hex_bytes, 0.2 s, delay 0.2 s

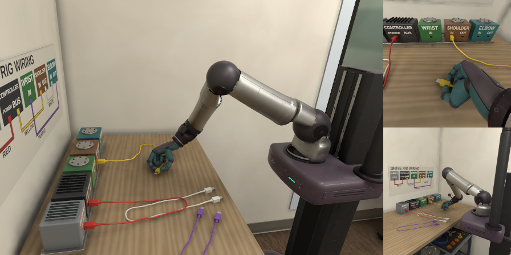R -97 552 886, -10 84 -54, -98 0 18, 3, tips 18 33 107, 18 59 109, 7 44 64, -9 41 57, -21 38 54. Base. Camera 1380, 3 37 93, 100 -7 0

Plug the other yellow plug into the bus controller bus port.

97586A7C071D7EC951FFF800800800800800800800800800800800800800800800800800800
